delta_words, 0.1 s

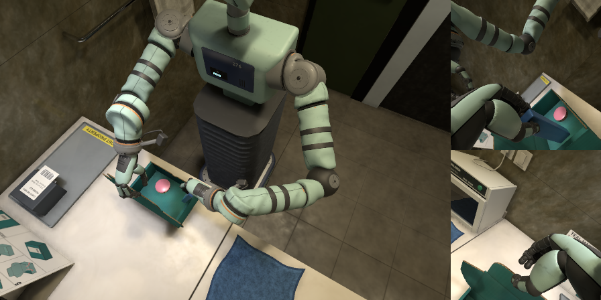R -235 633 246, 18 98 -10, -51 0 -86, 18, tips 13 25 103, 18 54 104, 4 56 105. L -117 746 278, -31 93 18, 82 36 -44, 9, tips 13 -27 105, 18 -49 105, 4 -49 105. Base. Camera 1757, -2 87 49, 100 2 0

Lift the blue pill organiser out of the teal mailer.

R down 1 tipaway 0 close 5t500506499i500497500m500498500 L right 9 down 9 tipnear 6 cw 1 tipright 7 close 9t504471487i499518492m500509496 B500500500
